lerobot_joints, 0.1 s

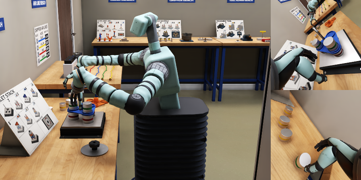R joints 57 67 -38 88 85 -69 37, 627 -327 101, 0 0 -100, 97 23 0, 60, tips 13 3 105, 18 76 106, 3 76 106. L joints 38 74 -7 110 124 -91 3, 485 298 181, 0 0 -100, -53 85 0, 58, tips 12 -4 105, 18 -74 105, 3 -74 105. Torso joints 176. Base. Camera 224 1801 707, -2 -96 -28, -100 2 0
{"right_j1.pos": 57.1, "right_j2.pos": 67.0, "right_j3.pos": -38.4, "right_j4.pos": 88.5, "right_j5.pos": 85.2, "right_j6.pos": -69.0, "right_j7.pos": 37.0, "right_grip.pos": 75, "right_thumb_x.pos": 12.8, "right_thumb_y.pos": 2.9, "right_thumb_z.pos": 104.7, "right_index_x.pos": 17.9, "right_index_y.pos": 76.2, "right_index_z.pos": 105.5, "right_middle_x.pos": 3.1, "right_middle_y.pos": 75.6, "right_middle_z.pos": 105.6, "left_j1.pos": 37.6, "left_j2.pos": 74.1, "left_j3.pos": -7.4, "left_j4.pos": 109.5, "left_j5.pos": 124.1, "left_j6.pos": -90.7, "left_j7.pos": 3.0, "left_grip.pos": 72, "left_thumb_x.pos": 12.4, "left_thumb_y.pos": -4.0, "left_thumb_z.pos": 104.6, "left_index_x.pos": 17.8, "left_index_y.pos": -74.4, "left_index_z.pos": 105.3, "left_middle_x.pos": 3.4, "left_middle_y.pos": -74.3, "left_middle_z.pos": 105.4, "t1.pos": 176.2, "forward.pos": 0.0, "left.pos": 0.0, "turn_left.pos": 0.0}

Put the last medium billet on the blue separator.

{"right_j1.pos": 57.1, "right_j2.pos": 66.9, "right_j3.pos": -38.5, "right_j4.pos": 88.5, "right_j5.pos": 85.0, "right_j6.pos": -68.9, "right_j7.pos": 37.1, "right_grip.pos": 75, "right_thumb_x.pos": 12.9, "right_thumb_y.pos": 2.6, "right_thumb_z.pos": 104.7, "right_index_x.pos": 17.9, "right_index_y.pos": 76.4, "right_index_z.pos": 105.5, "right_middle_x.pos": 3.1, "right_middle_y.pos": 75.0, "right_middle_z.pos": 105.6, "left_j1.pos": 31.7, "left_j2.pos": 75.0, "left_j3.pos": -3.6, "left_j4.pos": 108.3, "left_j5.pos": 124.1, "left_j6.pos": -89.5, "left_j7.pos": -1.3, "left_grip.pos": 72, "left_thumb_x.pos": 12.5, "left_thumb_y.pos": -3.8, "left_thumb_z.pos": 104.6, "left_index_x.pos": 17.8, "left_index_y.pos": -74.8, "left_index_z.pos": 105.2, "left_middle_x.pos": 3.4, "left_middle_y.pos": -74.6, "left_middle_z.pos": 105.4, "t1.pos": 176.2, "forward.pos": 0.0, "left.pos": 0.0, "turn_left.pos": 0.0}
